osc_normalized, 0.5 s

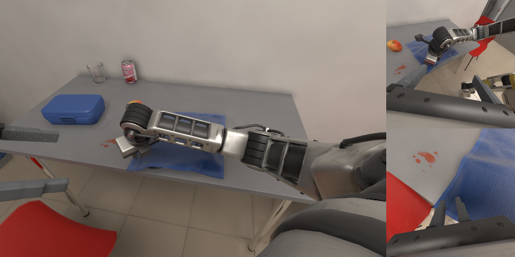R 525 -124 50, 38 1 -92, 3 -100 1, 24. L 399 34 267, -1 -82 -58, -100 0 0, 110. Camera 109 -47 512, 61 -42 -68, -57 -82 0

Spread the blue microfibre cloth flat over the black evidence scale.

[-0.010, 0.126, -0.184, 0.000, 0.000, 0.000, 0.56, 0.000, 0.000, 0.000, 0.000, 0.000, 0.000, -1.00]
